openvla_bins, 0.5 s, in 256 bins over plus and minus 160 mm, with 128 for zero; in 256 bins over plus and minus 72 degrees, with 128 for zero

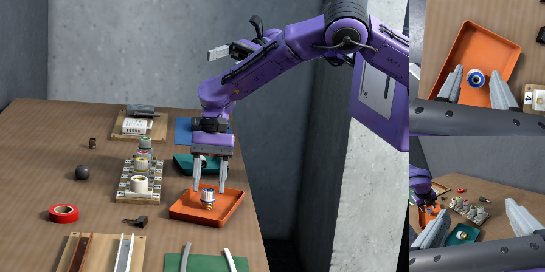R 56 -206 1869, -73 30 -61, -68 -38 63, 94. L 9 116 1528, -9 99 -15, -100 -9 2, 46. Camera 1412, 7 -95 -29

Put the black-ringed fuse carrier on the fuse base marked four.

128 128 128 128 128 128 255 128 99 149 146 124 132 133
